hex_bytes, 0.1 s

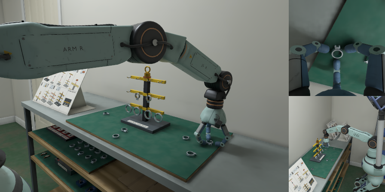R 270 343 694, 0 100 0, -78 0 63, 40, tips 0 -28 132, 24 14 133, -24 14 132. Base. Camera 356, 1 23 97, 100 -4 0

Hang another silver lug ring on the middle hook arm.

7F77FB800800800800B8A800800800800800800800800800800800800
